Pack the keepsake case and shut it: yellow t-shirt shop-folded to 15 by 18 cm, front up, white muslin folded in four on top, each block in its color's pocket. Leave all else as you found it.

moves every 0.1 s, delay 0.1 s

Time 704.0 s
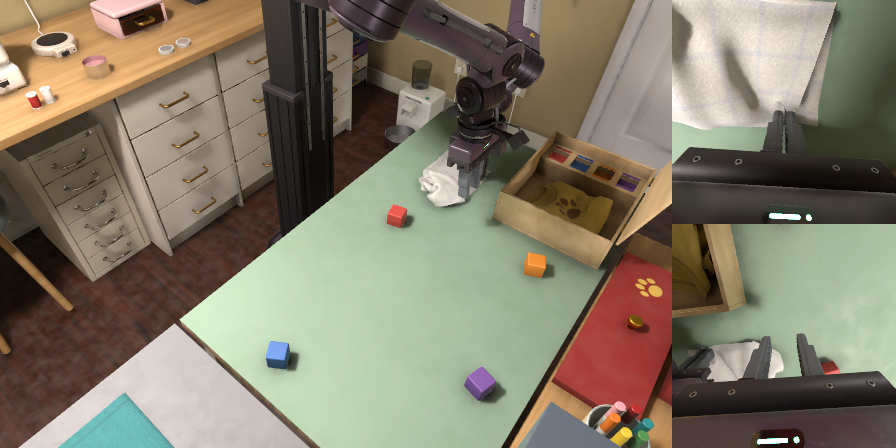C546 R566662429508599493433500426030e510552398 L584686467506600495567500574004e606587535

L499495501500504500495
L499493502500506500500
L498491502500508500500e504491497
L497490502501510500500e504491496
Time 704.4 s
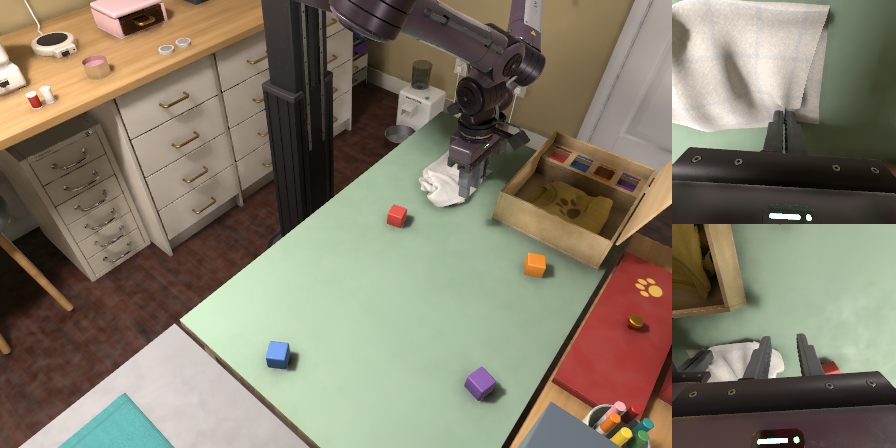C546 R566662429508599493433500426030e510552398 L584684468505600495572499570002e607586535

R500499500 L497490502501512500500
L497491502501514500500
R500498501 L498491503501516499500
L497491503501517499500
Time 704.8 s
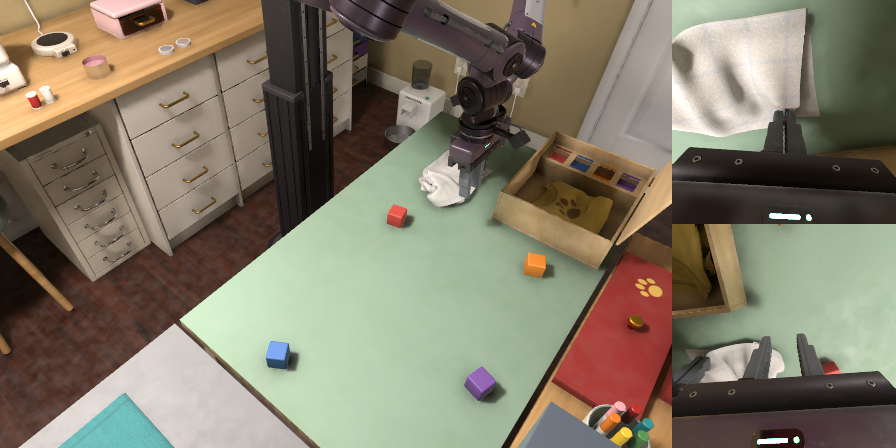C546 R566661429508599493432500426030e510552398 L583680468505600496583499556002e608583534

R500499501 L496490503501517500500
R500499501 L496490504501517500500
R500499501 L494490505501517499500
R500499501 L493490505501517499500
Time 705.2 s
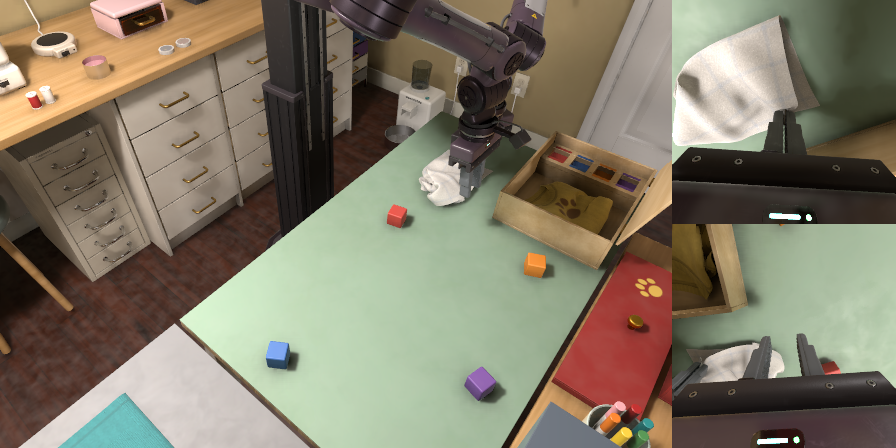C546 R567661429508599493433500426030e510552398 L582676469504600496595497532002e610580534

R500499502 L492489505501517500500e503490496
L491489506501517500500
R501500502 L491489507501517500500
R501500503 L490489508501517500500
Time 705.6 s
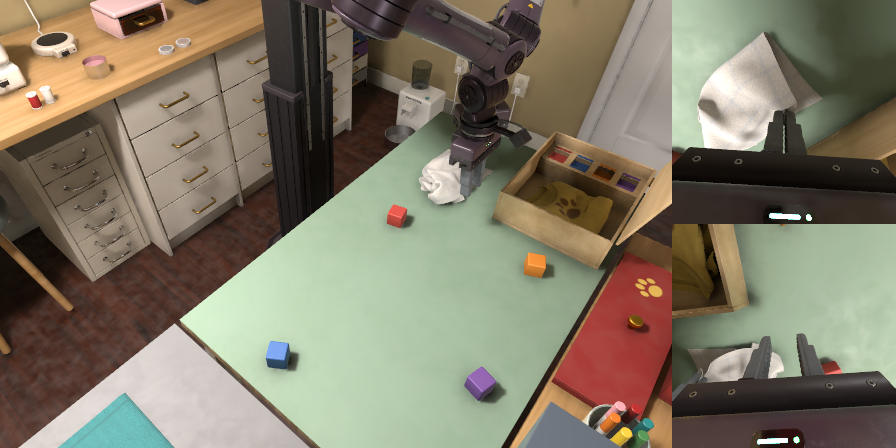C546 R567661429508599493433500426030e511552398 L579672471504600496600496507002e611576534

R502499505 L490489507501517499500
R503499506 L489491508501517499500
R504499507 L489492508501517500500
R504500508 L490492508501517500500
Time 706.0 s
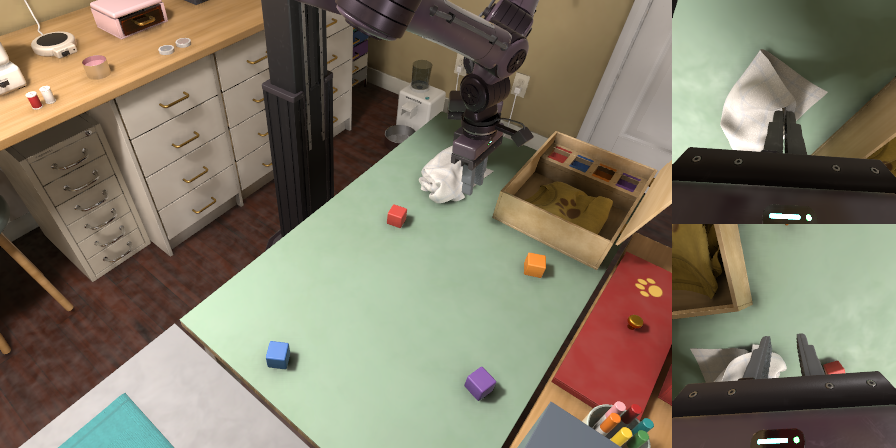C546 R568661431508599493432500426030e512552399 L575667475504600497598496480002e612573533

R505500510 L490494508501517500500
R505499511 L490496508501517500500
R506499511 L491497508501517500500e501494497
R507500512 L491497508501517499500
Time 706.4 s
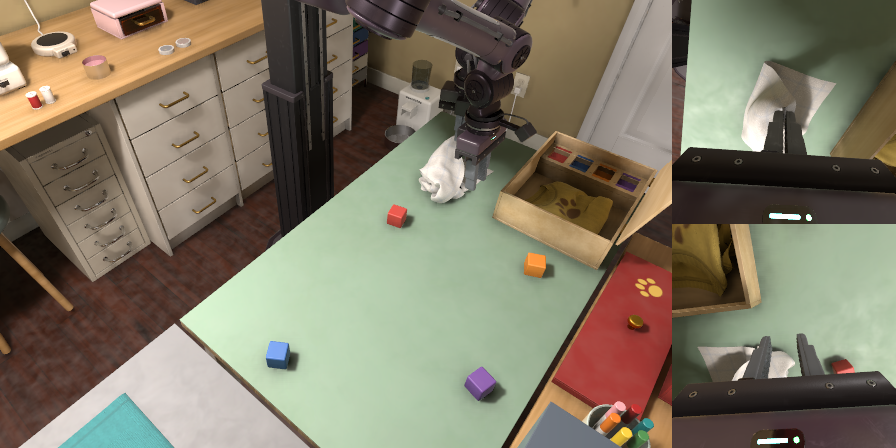C546 R571661435508599493432500426030e515553401 L571665478503600497590496456002e613572533

R507500512 L490497508501517500500
R507499513 L490498509501517500500
R507499513 L490498509500517500500
R507500514 L490498509500517500500
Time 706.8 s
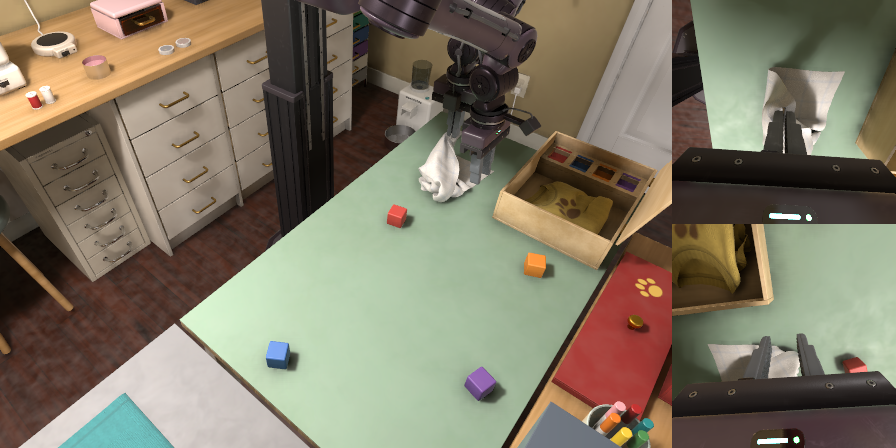C546 R574661440508599493432500426030e520554404 L567664481502600498575497434002e613570532

R508500514 L490498510501517500500
R508499514 L491498509501517500500
R507499514 L490499509500517500500
R507500513 L490499509500517500500
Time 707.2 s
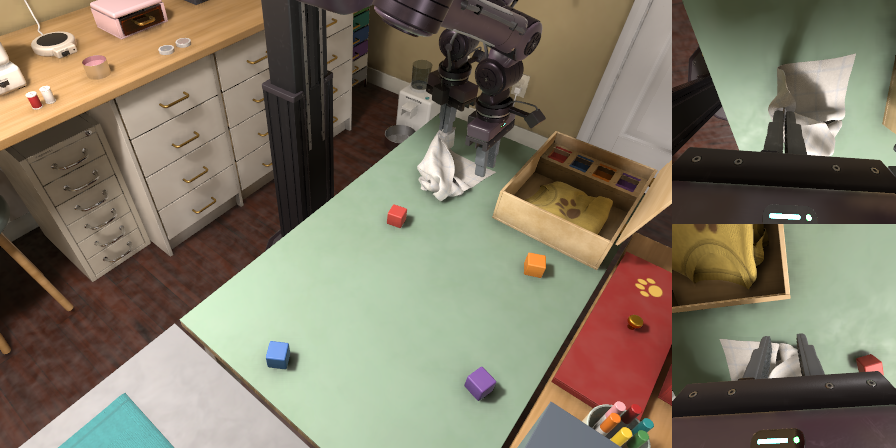C546 R578661446508599493433500426030e524555408 L563663485502600498555497417002e613569532

R506500513 L490499509501517500500e500495495
R506499513 L491499508501517500500
R506499512 L491499508501517500500
R505500512 L492499508500517500500
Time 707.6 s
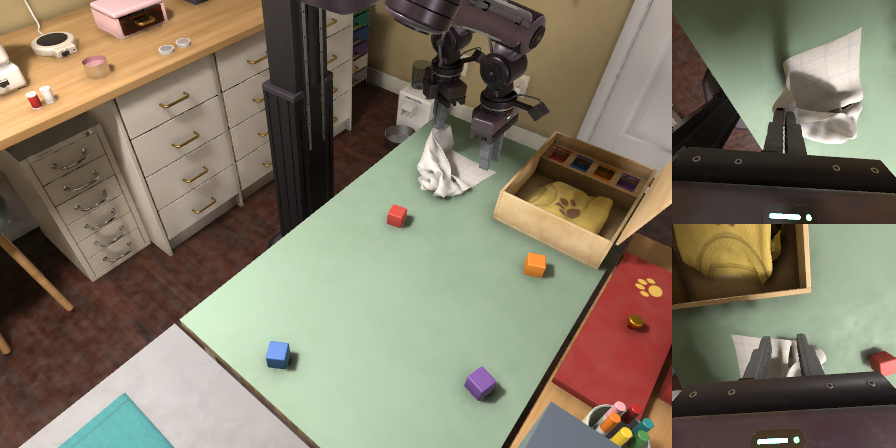C546 R582661451508599493432500426030e528557413 L559663489501600498532498405002e613568531

R504500511 L493499508500517500500
R504500511 L494499507501516500500
R504500510 L494500506501517500500
R503502510 L494500506500517500500
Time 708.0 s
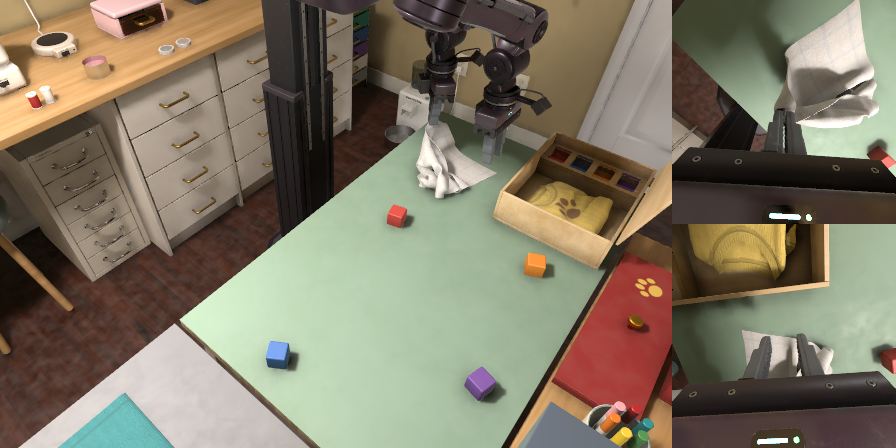C546 R584662456508599493432500426030e531558416 L557663492501600499507499400002e613567530

R502504510 L494501506500517500500
R502505511 L495502507500517500500
R501507511 L495503507500517500500
R501508511 L495504507501517500500
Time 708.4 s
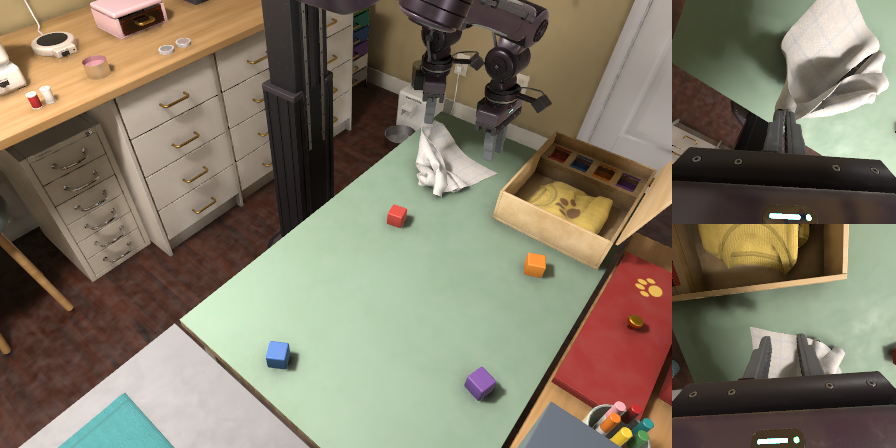C546 R586663460508599493432500426030e534560420 L555664495500600499480499402002e613567530

R501509511 L495504507501517500500e500496496
R501509511 L496504507500517500500
R501509510 L497504506500516500500
R501509510 L497504506500515500500
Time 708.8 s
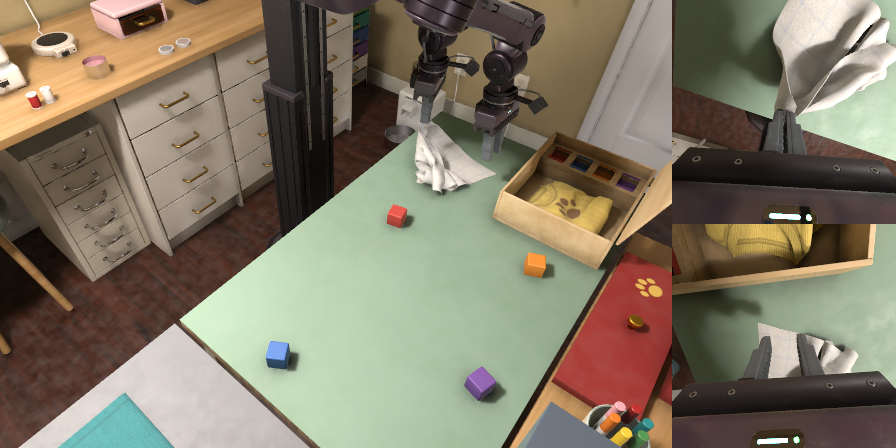C546 R587668465508599493432500426030e536563424 L553666498500600500456500410002e613566529

R500509510 L497504506500513500500
R500508509 L497503506500511500500
R500507507 L497503505500509500500
R499506505 L497503503500507500500
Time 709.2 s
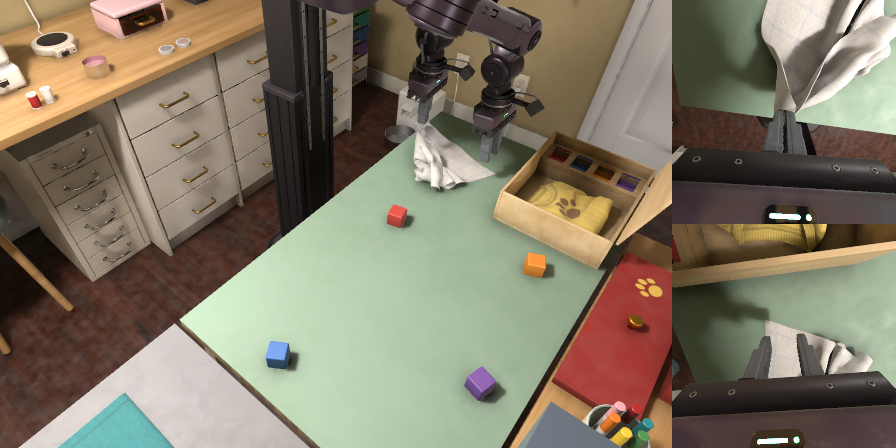C546 R588672470508599493432500426030e538566428 L553668501500600500438500421002e613566529

R499504503 L498502502500504500500
R499502502e502498503 L498500501500502500500
L499500501
hold
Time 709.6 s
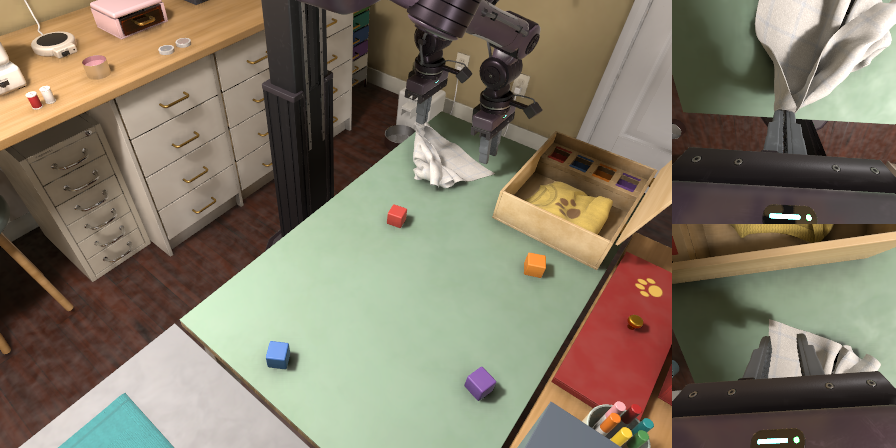C546 R588674471508599493432500426030e539567430 L552669502499600500433499426002e613567529

hold
hold
hold
L498499499
R498500499 L498499499500501500500
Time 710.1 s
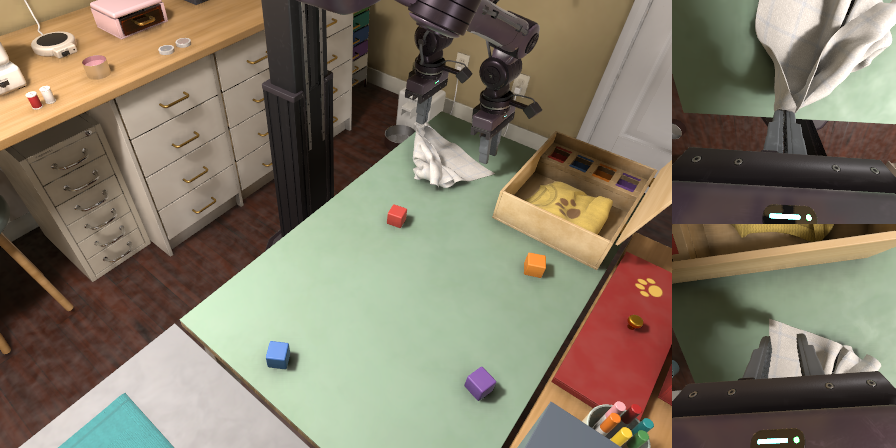C546 R588674471508599493432500426030e539566430 L552669502499600500433499426002e613567529

hold
R498499500
hold
hold
R498503500500502500500
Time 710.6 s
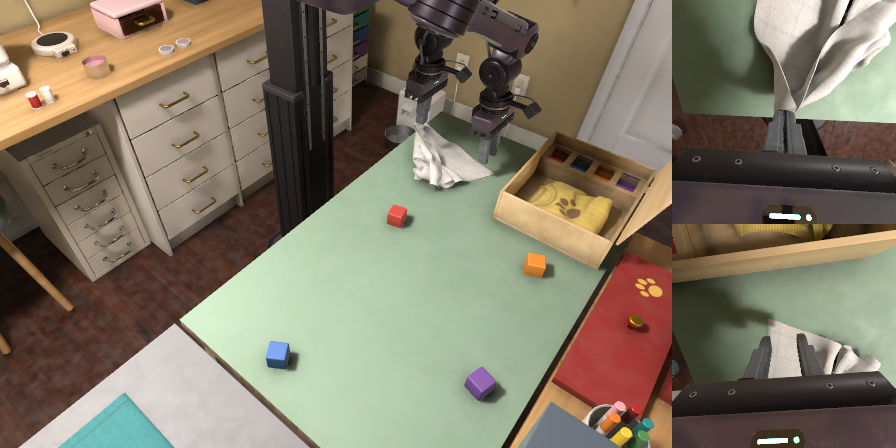C546 R588674471508599493432500426030e539566430 L552669502499600500432499426002e613567529

R498507501501503500500
R498510502501505500500
R498512502501506500500
R498513502501506500500
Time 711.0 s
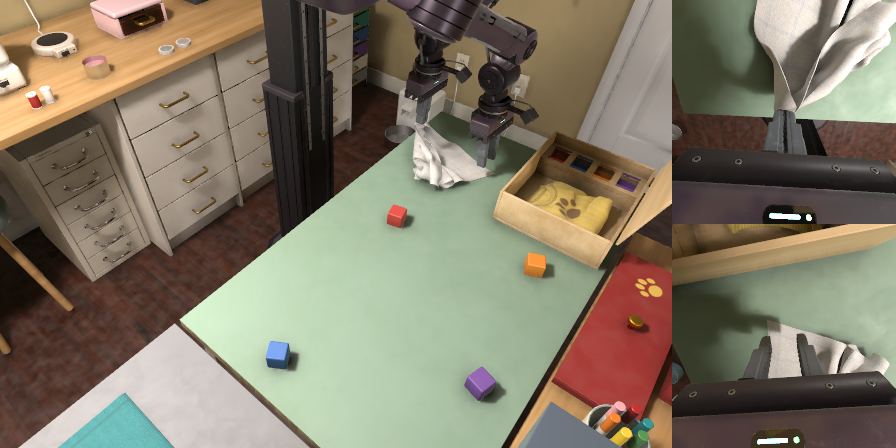C546 R588678472507600493428501430030e539569431 L552669502499600500432499426002e613567529

R498513502501505500500
R498511502501504500500
R499509501500503500500
R499508500
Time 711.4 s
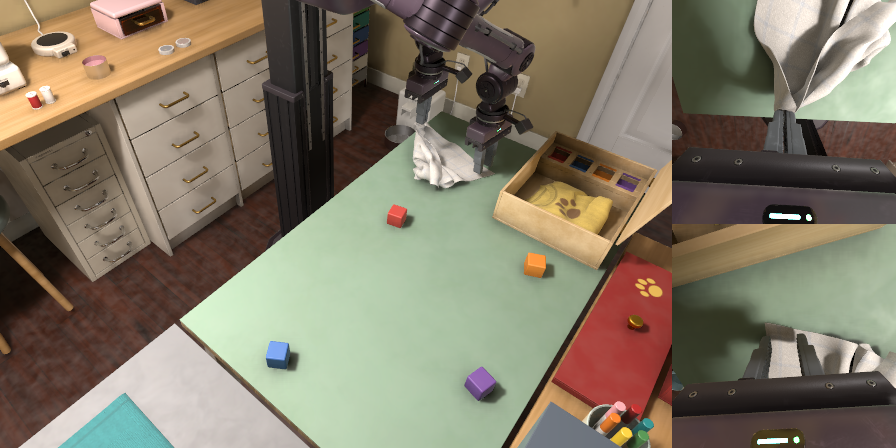C546 R587683473506600494423501436030e538573433 L552669502499600500432499426002e613567529

R499507500
R499505500
R498503500
hold
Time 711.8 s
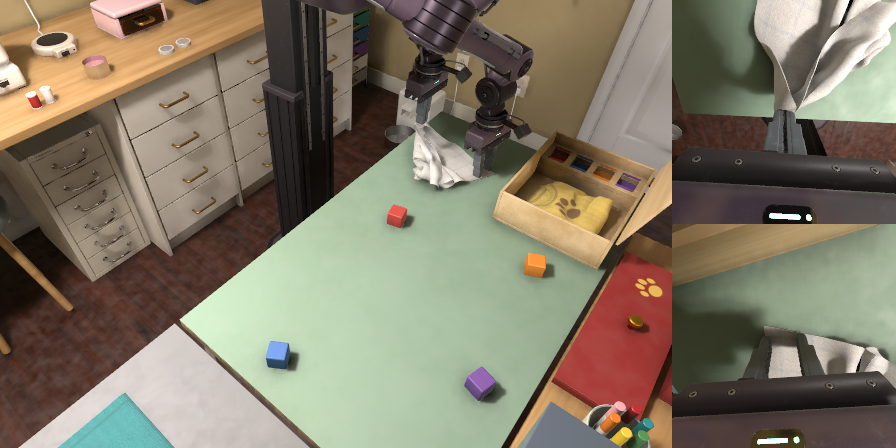C546 R588686473506600494423501436030e538575435 L552669502499600500432499426002e613567529

hold
R498502500501500500490
R498502500501500500490
R498501500500500499490
hold
